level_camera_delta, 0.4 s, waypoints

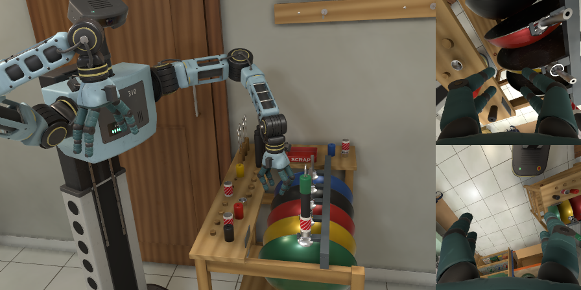R -273 353 883, 0 100 0, 58 0 81, 112, tips 19 -66 131, 19 66 131, -19 66 131, -19 -66 131. L 136 734 1280, 1 100 0, 78 -1 -63, 42, tips 19 29 131, 19 -29 131, -19 -29 131, -19 29 131. Base. Camera 847, -3 40 91, 100 8 0

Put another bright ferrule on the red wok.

R500500500500500500500t500500500i500500500m500500500r500500500 L385535588500500501501t500500500i500500500m500499500r500501500 B500500500
